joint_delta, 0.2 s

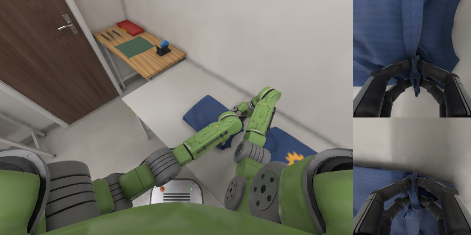R joints 30 2 55 46 153 124 -115, 535 -377 36, 17 22 -96, -68 -68 -28, 3, tips 18 -7 146, 18 12 145, -18 13 145, -18 -6 145. L joints -57 4 67 25 27 -105 136, 391 -235 35, 17 -7 -98, -69 -72 -6, 3, tips 19 13 145, 18 -6 144, -18 -2 144, -18 18 144. Torso joints 690. Base. Head 0 58. Camera 102 -2 723, 53 0 -85, 0 -100 0

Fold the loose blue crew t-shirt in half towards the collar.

R500500500500501500500529t500481501i500512502m500511502r500481502 L500500500500499501500528t500511501i500481502m500476502r500504502 E500500
